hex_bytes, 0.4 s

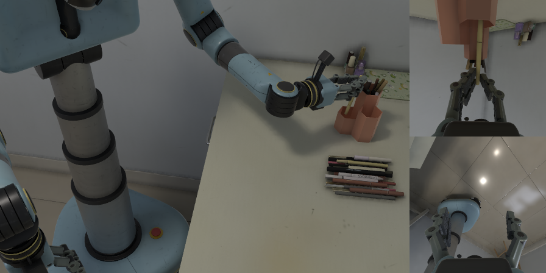R -283 731 360, 0 100 0, -82 0 -57, 104. L 384 645 861, 90 10 43, -43 -1 90, 9. Camera 1550, 0 70 72, 100 0 0

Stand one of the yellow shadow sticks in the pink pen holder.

8008008008008008000009B58078237FB8197F2F0A
